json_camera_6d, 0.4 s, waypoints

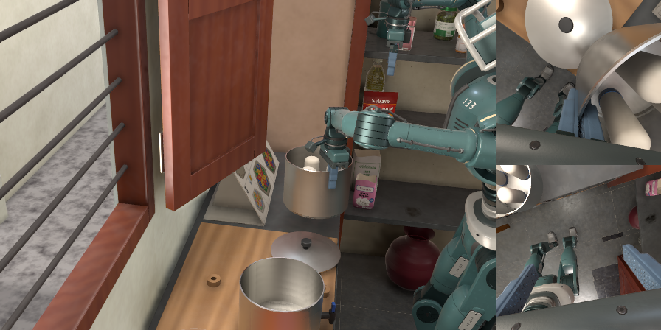R 447 -311 1871, -3 88 47, 22 -45 87, 110. L 247 56 1781, -3 91 41, -24 -41 88, 3. Base. Camera 1092, 3 -88 -47
{"right": {"position": [0.447, -0.311, 1.871], "rotation": [-0.974, -0.131, 0.184, 0.224, -0.448, 0.865], "gripper": 0.110}, "left": {"position": [0.247, 0.056, 1.781], "rotation": [-0.971, 0.073, -0.230, -0.239, -0.409, 0.881], "gripper": 0.003}, "base": [0.000, 0.000, 0.000]}

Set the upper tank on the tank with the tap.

{"right": {"position": [0.448, -0.310, 1.871], "rotation": [-0.974, -0.132, 0.184, 0.224, -0.449, 0.865], "gripper": 0.110}, "left": {"position": [0.281, 0.013, 1.654], "rotation": [-0.765, 0.277, -0.581, -0.643, -0.380, 0.666], "gripper": 0.000}, "base": [0.000, 0.000, 0.000]}
